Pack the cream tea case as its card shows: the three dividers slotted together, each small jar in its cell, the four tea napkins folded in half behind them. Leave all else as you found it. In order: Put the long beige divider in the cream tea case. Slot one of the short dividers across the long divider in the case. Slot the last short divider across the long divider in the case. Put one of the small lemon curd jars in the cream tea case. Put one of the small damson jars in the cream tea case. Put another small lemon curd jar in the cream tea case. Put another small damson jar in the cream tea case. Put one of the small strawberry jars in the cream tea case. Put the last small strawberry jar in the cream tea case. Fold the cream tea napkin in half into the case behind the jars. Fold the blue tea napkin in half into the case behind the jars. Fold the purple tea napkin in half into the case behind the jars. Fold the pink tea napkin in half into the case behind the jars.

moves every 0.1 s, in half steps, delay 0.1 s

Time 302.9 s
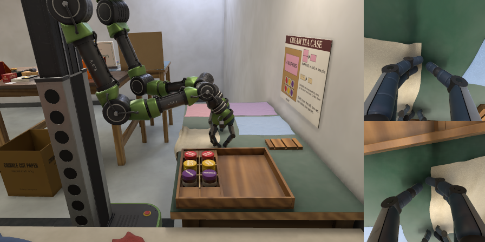C521 R536616486498600500401498511013t500488646i512510647m488528650e436571476 L539616528499600500600501500007t500511645i512489647m488485648e445568567

Rm500468490 Li500501500m500514495
Rm500479492 Li500503500m500499501
Rm500503501 Lm500492503
Rm500511504 Li500505499m500491503
Ri500497500m500512504 Li500506499m500494502
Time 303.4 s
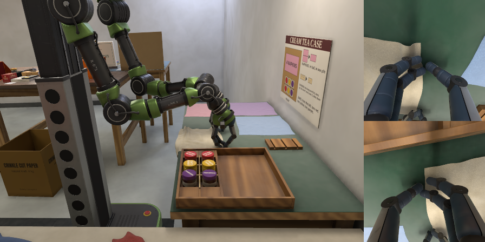C521 R537616486500600499401500512001t500489645i512512647m488501644e436571476 L539616528500600500600500500004t500511646i512487647m488493646e446568567

Ri500497500m500509503 Li500506499
hold
Ri500496500 Li500507499
Lm500498500
Ri500496500 Li500507499
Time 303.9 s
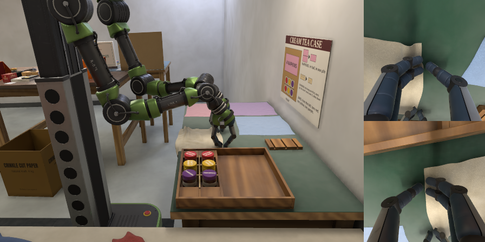C521 R537616486500600499401500512004t500489646i512511647m488509646e435571476 L539616528500600500600500500003t500511645i512489647m488491646e445568567

hold
R500508500 L500506500
R500498500 L500498500i500506498
R500486500i500496499 L500486500
R494474501 L494470499i500498500
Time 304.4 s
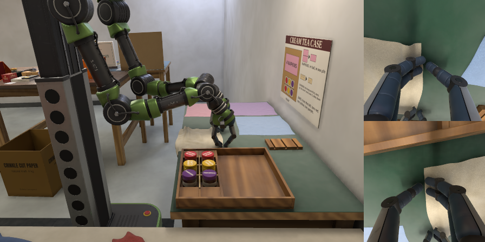C521 R538616486500600499401500512003t500489646i512509647m488510646e435571476 L540616528500600500600500500002t500511645i512494646m488490646e445568567

R490468500i500501500 L490466500i500496501
Ri500503500
hold
hold
Li500499500
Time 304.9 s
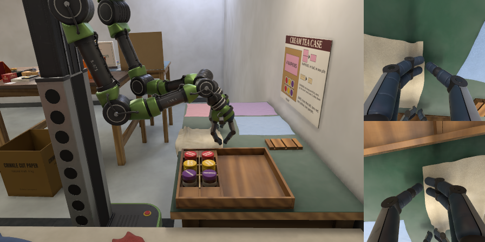C521 R537612486500600499401500511004t500489646i512510646m488510646e435571476 L539612528500600500600500500004t500511645i512491646m488490646e445569567

hold
R494500501t500495500i500505500m500506500 L494500501t500505500i500494500m500495500
R478494501t500487500i500514500m500514500 L478494503t500513500i500486500m500487500
R458488503t500480500i500520500m500520500 L458488503t500520500i500480500m500480500
R439488501 L440488505
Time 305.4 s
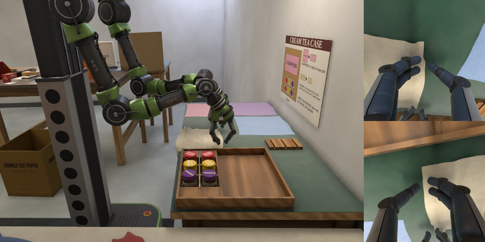C521 R535612486500600499401500511019t500481646i512517646m488518646e434572476 L537611528500600500600500500019t500519646i512483646m488483646e444569568

R427490501 L426490506i500490500
R418492501 L419492505
R416494501 L417494505
R423494502 L424494506
R433496500 L431496504
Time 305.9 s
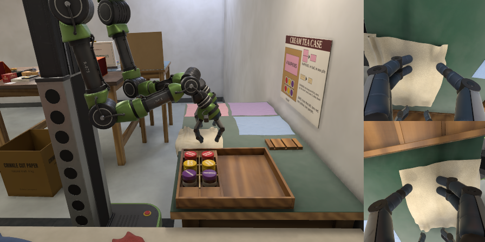C521 R521609486500600499401500512045t500468646i512531646m488531647e422574474 L523609529501600500600499500045t500532646i512470647m488469647e434572572

R447496501 L447496503
R461498500 L462498502
R476500501 L476500503
hold
hold
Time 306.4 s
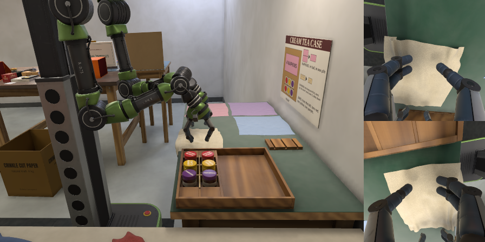C521 R512608486500600499401500511045t500468646i512531646m488531647e412574472 L514608529500600500600500500045t500532646i512469647m488469647e426574576

hold
L498502500
R492506502 L492508500
R486514501500498500500 L485516499500502500500
R476524503 L477524499
R470530502 L473530500
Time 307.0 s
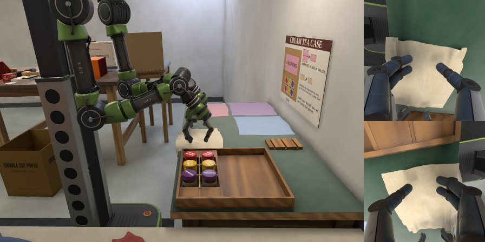C521 R510610486500600499401500511045t500468646i512531646m488531647e410574472 L512610529500600500600500500045t500532646i512469647m488469647e425574576

R472530502500498500500 L475532499500502500500
R478528503 L480530500
R486526501 L488526501
R492524502 L492524500
R496522501 L496522501
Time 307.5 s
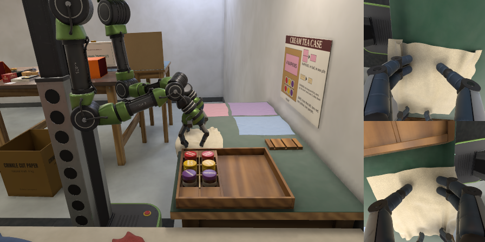C521 R507615487500600499401500510045t500468646i512531646m488531647e406574471 L509615529500600500600500499045t500532646i512469647m488469647e422574578

R496520501 L496520501
L498514500
hold
hold
Ri500501501m500501501
